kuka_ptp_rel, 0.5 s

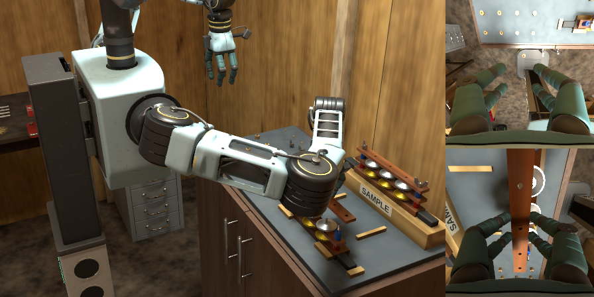R joints 72 46 -77 102 -101 93 54, 472 -184 130, -1 0 -100, -100 -1 1, 22, tips 18 -18 131, 19 20 131, -19 20 131, -19 -19 131. L joints 148 49 -122 122 -53 86 -29, 362 175 332, 0 0 -100, 0 -100 0, 40, tips 18 28 131, 19 -28 131, -19 -28 131, -19 28 131. Torso joints 712. Base. Camera -159 -1049 831, 34 81 -48, 91 -40 -2

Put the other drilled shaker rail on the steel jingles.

R: PTP_REL {A1 -0.41, A2 0.99, A3 -0.11, A4 2.13, A5 0.45, A6 0.63, A7 0.82}
R: GRIP(7.6)
